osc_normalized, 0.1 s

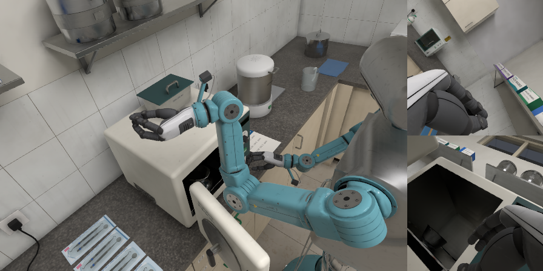R 451 -17 143, 74 41 -53, 45 28 85, 32, tips 15 23 124, 21 70 125, 4 70 125. L 511 388 651, 91 39 12, 38 -92 13, 0, tips 15 -41 124, 21 -51 126, 4 -49 125. Camera 41 623 1002, 55 -52 -66, -75 -64 -12

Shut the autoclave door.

[-0.030, -0.086, -0.011, 0.035, 0.000, -0.056, 0.34, 0.000, 0.000, 0.000, 0.000, 0.000, 0.000, 0.000, 0.000, 0.000, 0.000, 0.000, 0.000, 0.000, 0.000, 0.000, 1.00, 0.000, 0.000, 0.000, 0.000, 0.000, 0.000, 0.000, 0.000, 0.000]
